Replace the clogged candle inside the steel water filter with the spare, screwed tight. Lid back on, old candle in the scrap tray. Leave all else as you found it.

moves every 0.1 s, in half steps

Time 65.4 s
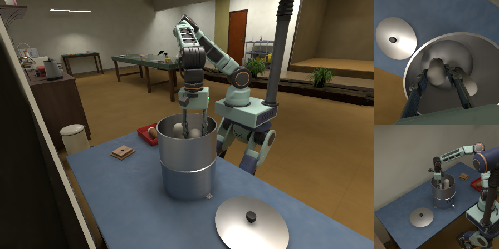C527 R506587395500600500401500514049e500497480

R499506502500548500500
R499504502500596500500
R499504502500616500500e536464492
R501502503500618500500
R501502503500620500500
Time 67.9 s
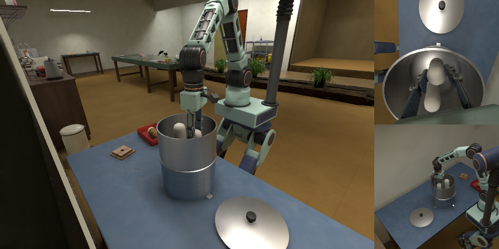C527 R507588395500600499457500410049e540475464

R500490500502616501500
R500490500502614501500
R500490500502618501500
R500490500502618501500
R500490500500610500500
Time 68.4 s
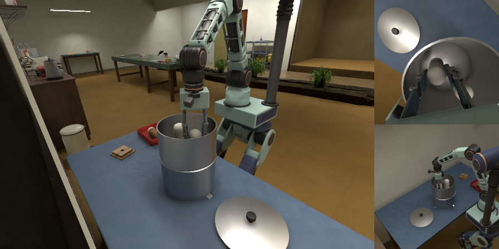C527 R507588395500600500400500495049e544474461

R500490500500568500500
R500490500500526500500
hold
hold
R500490500500500500513
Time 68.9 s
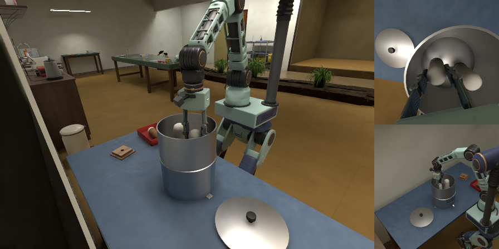C527 R506588395500600500407500536049e545474460

hold
hold
hold
R501504503500492500500
R501502503500450500500
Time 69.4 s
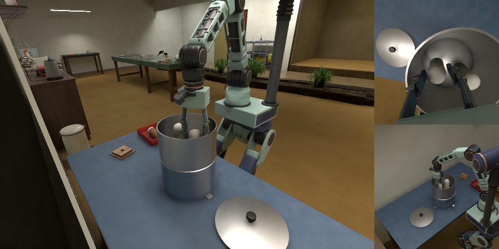C527 R506586395500600499405500530062e546474461

R501502503500404500500
R500502500501382498500
R500502500501382498500e477502510
R500502500500380500500
R499500502500378500500
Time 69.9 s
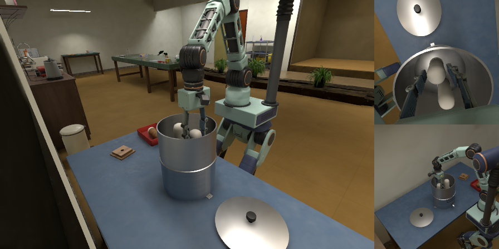C527 R506587395500600500429500430062e541474463

R500500500501380498500
R500500500499382497500
R500500500498380499500
R500500500498378499500
R500502500500380500500e474506511
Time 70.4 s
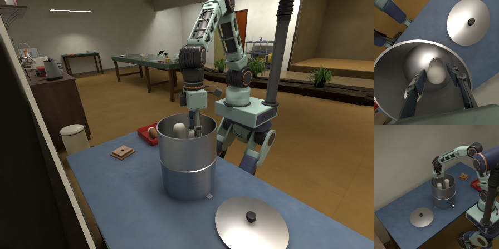C527 R506587395500600500532500405062e537475466

R500502500501380498500
R500500500501378498500
R500500500498380499500
R500502500498382499500
R500500500500380500500
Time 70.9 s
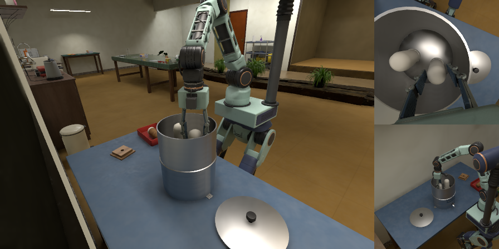C527 R506587395500600500599500489062e530477469

R500500500500380500500e468512515
R500502500500380500500
R499502502498382499500
R502500501499380497500
R500500500500378500500
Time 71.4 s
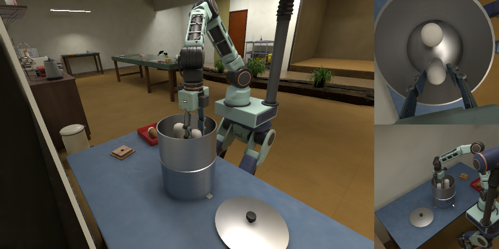C527 R506587395500600500563500578062e521480473

R500502500500378500500e458526516
R500502500500380500500
R500500500498380499500
R501500498498380499500
R500502500500380500500
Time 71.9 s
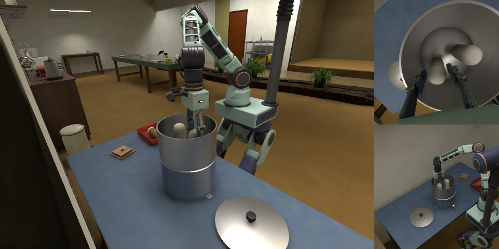C527 R506587395500600500456500590062e510487477

R500502500500382500500e451540511
R502502501501388498477
R500502500501430498500
R500500500500476500500
hold
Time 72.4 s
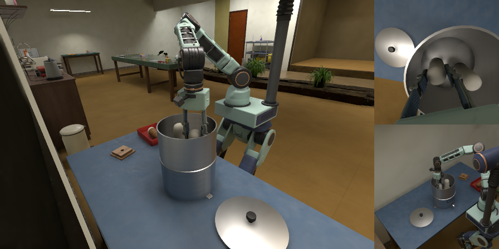C527 R506588395500600500406500535049e501495479

hold
hold
R500500500500508500500
R500500500500550500500
R500500500500596500500
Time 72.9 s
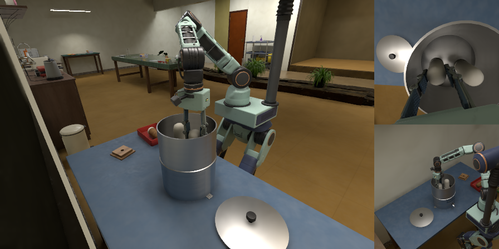C527 R506588395500600500418500558049e503493479

R500500500500616500500
R500500500502618501500
R500500500502620501500
R500500500502620501500e542472484
R500500500502620501500
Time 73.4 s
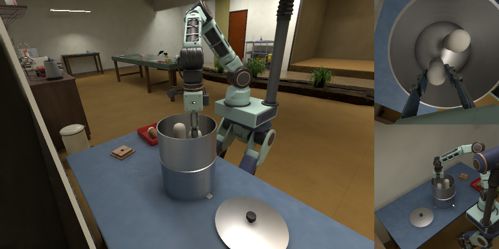C527 R506588395501600499504501600049e515484476

R500500500504622502500
R501500498504620502500
R501500498504618500500e531486480
R500500500503620499500
R500500500503622499500
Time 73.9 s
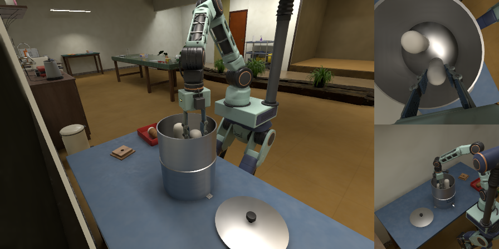C527 R506588395499600499592501539049e526478471

R500500500503620499500
R501500498503620499500
R501500498501620498500e518496487
R500500500500620500500
R500500500500620500500
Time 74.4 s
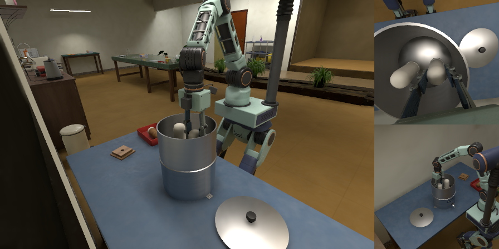C527 R506588395500600500567500426049e533476467

R500500500500622500500
R500500500500622500500
R501500498500620500500
R501500498502618501500
R501500498502618501500e514498491
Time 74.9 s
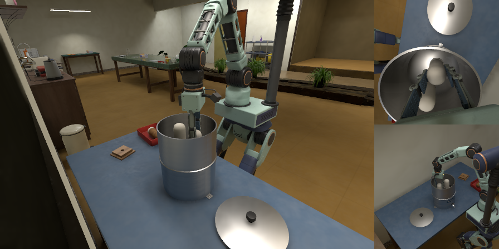C527 R506588395500600500463500407049e539475464

R500502500502622501500
R500502500502622501500
R501502498502618501500
R501502498502622501500
R501502498502622501500
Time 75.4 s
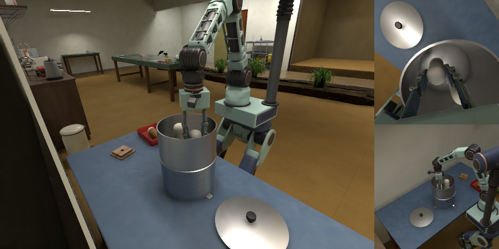C527 R506588395500600500400500494049e543474461

R501502498502614501500
R501502498502570501500
R501500498500526500500
hold
hold
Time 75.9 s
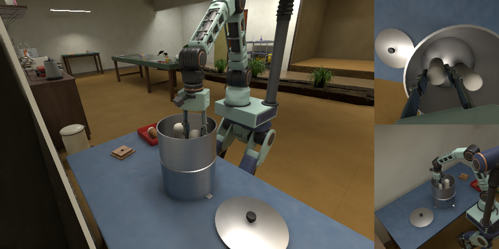C527 R507588395501600500407501537049e546474459

R501500498500498500513
hold
hold
hold
R499502502500492500500
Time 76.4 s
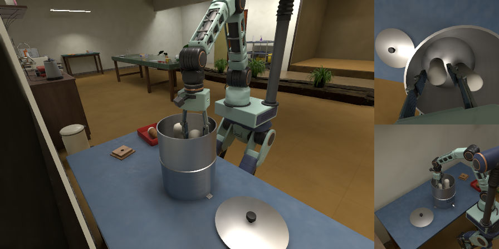C527 R507588395501600500406501535062e546475459

R499502502500450500500
R500500500500406500500e482500513
R500500500500384500500
R499500502500380500500
R500500500498380499500
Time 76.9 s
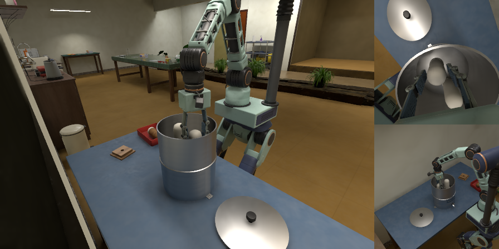C527 R507588395500600500415500447062e542475462

R500500500499380497500
R500500500501382498500
R500500500500380500500
R500500500500378500500
R500500500501380498500
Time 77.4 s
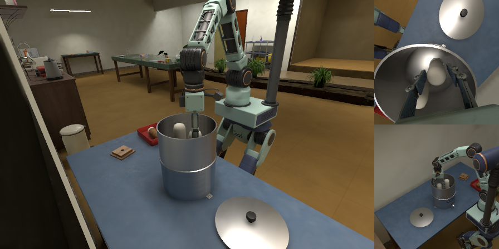C527 R507588395500600500510500401062e537475464

R500500500499380497500e474506516
R500500500498378499500
R499500502500380500500
R500500500500380500500
R500500500501380498500
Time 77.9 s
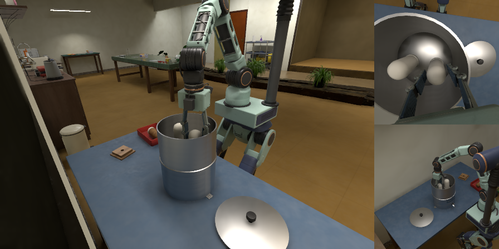C527 R506588395500600500594500467062e531477468

R500500500501380498500e468510515
R500500500498380499500
R500500500498382499500
R502500501500380500500
R500500500500380500500e462518516
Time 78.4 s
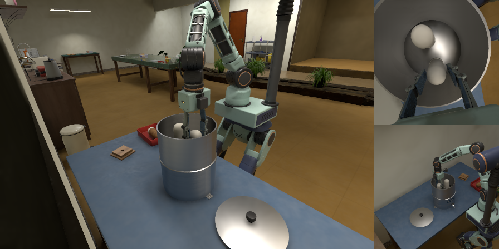C527 R507588395500600500571500571062e523479472

R500500500500378500500
R500500500499380497500
R501500498499380497500
R500500500500380500500
R500500500500380500500e456532515
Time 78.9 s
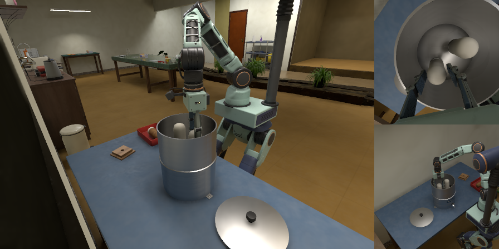C527 R507588395500600500467500594062e512486476

R500502500498380499500
R497502501498382499500
R500500500500388500477
R503500499500428500500
R500500500
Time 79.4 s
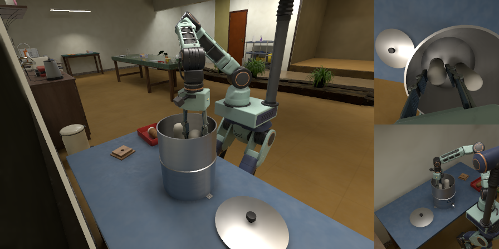C527 R506588395500600500406500535049e502494479

hold
hold
hold
R502500501500508500500
R502500501500550500500
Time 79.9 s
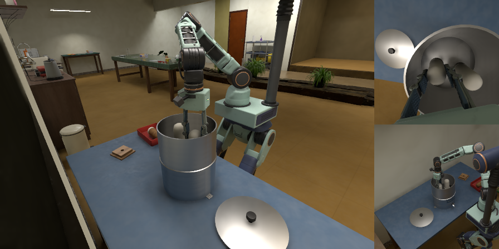C527 R506588395500600500409500541049e503494479

R502500501500594500500e527474492
R502500501500616500500
R502500501502622501500
R502500501502622501500
R502500501502622501500
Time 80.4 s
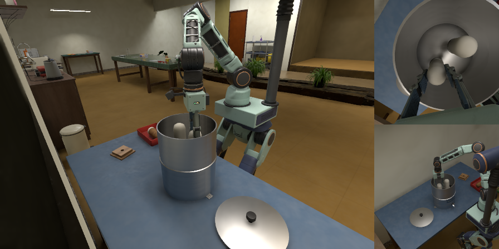C527 R506588395500600499493501600049e513485476

R502500501502620501500
R503500499502620501500
R503502499503622499500
R501502498503622499500e530488482
R501502498503622499500
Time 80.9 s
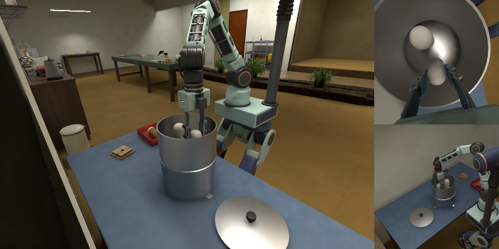C527 R506588395500600499587501549049e524479472

R501502498503620499500
R501502498503618499500
R501502498503620499500
R501502498501622498500
R501502498500620500500e519496490
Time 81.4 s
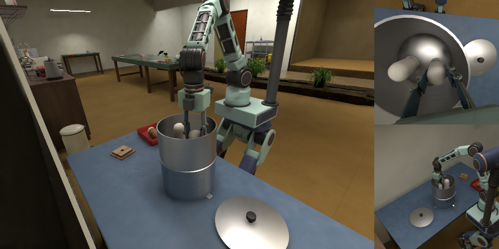C527 R506588395500600500582500443049e532476467

R501502498500622500500
R501502498500620500500
R501502498500622500500
R500502500502620501500
R500502500502620501500
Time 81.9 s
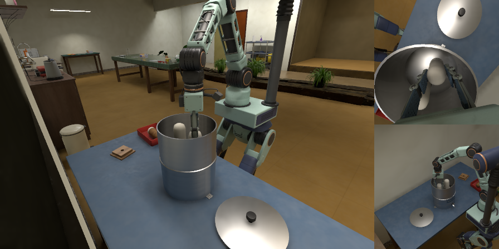C527 R507588395500600499484500401049e538475464

R500502500502620501500
R500502500502622501500
R500502500502620501500e512498490
R500502500502618501500
R500502500502620501500
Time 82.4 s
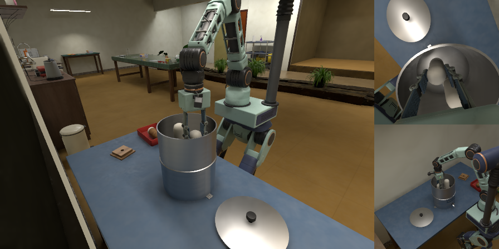C527 R507589395500600499404500471049e542474462

R500502500502622501500
R500502500502614501500
R500502500502572501500
R500502500502526501500
hold
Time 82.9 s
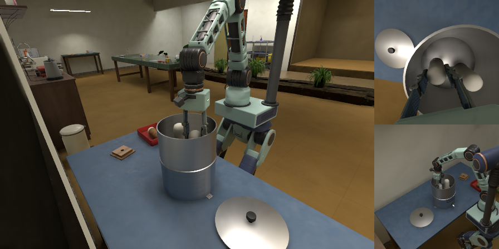C527 R506589395500600499407500536049e546474460

hold
R502502501502500501513
hold
hold
hold
R498500499500492500500
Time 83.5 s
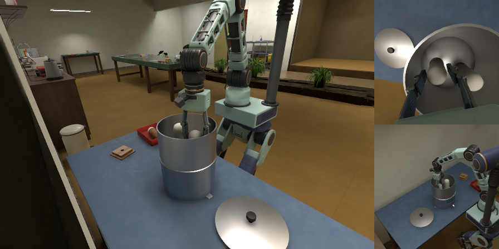C527 R507589395500600500407500536062e546474459

R498500499500450500500
R500500500501404498500
R500500500501382498500
R500500500498382499500
R500500500498380499500e478502516
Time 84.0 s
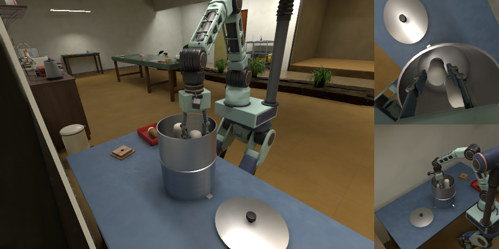C527 R507589395500600500406500467062e543475461

R500500500500380500500
R498500499501380498500
R500500500501380498500
R500500500498380499500
R502500501498380499500
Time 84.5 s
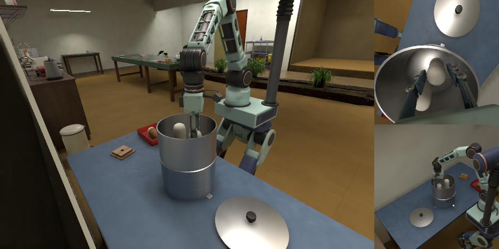C527 R507589395500600500499500400062e537475464

R500500500501378498500
R500500500501378498500e471506512
R500500500498380499500
R499500502498380499500
R500500500500380500500
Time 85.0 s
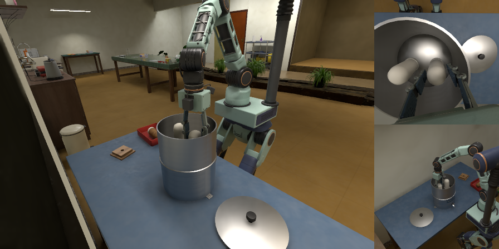C527 R507589395500600499584500446062e531477468

R498500499500378500500
R500500500500378500500e465514515
R500500500501380498500
R500500500501380498500
R501500498498380499500
